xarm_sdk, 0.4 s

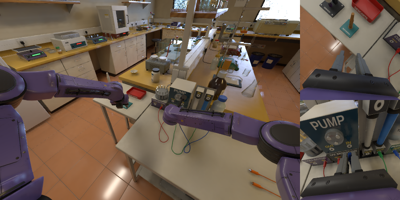R 674 -45 935, 83 -24 -50, -28 -96 0, 13. L 609 314 935, 46 14 -88, 29 -96 0, 36. Base. Camera 133 20 1423, 75 18 -64, 24 -97 0
right.set_servo_cartesian([673.7, -45.4, 934.6, -179.8, -60.1, -16.2])
right.set_gripper_position(121)
left.set_servo_cartesian([609.5, 313.9, 935.1, 179.9, -28.5, 16.7])
left.set_gripper_position(329)
base.move(0.0, 0.0, 0.0)

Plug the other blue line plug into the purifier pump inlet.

right.set_servo_cartesian([682.4, -48.1, 934.1, -179.9, -60.1, -15.6])
right.set_gripper_position(4)
left.set_servo_cartesian([609.4, 313.9, 935.3, 179.9, -28.5, 16.7])
